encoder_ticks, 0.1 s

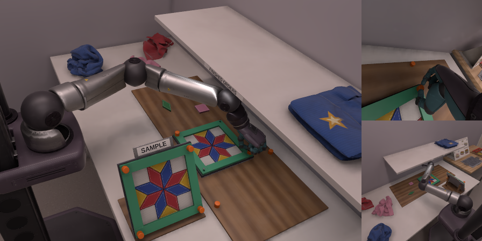R joints -21 92 -91 72 96 53 -6, 698 -215 37, 0 1 -100, 69 -72 -1, 5, tips 17 32 107, 18 60 109, 7 45 62, -10 43 56, -22 42 51. Torso joints 644. Base. Camera 52 -810 851, 39 67 -64, 89 -45 7
1809,3096,1017,2867,3142,2657,1982,5,17,32,107,18,60,109,7,45,62,-10,43,56,-22,42,51,644,0,0,2048

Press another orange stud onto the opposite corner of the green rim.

1809,3120,1017,2864,3162,2649,1984,0,19,45,100,20,47,102,7,45,62,-10,42,56,-22,42,51,647,0,0,2048
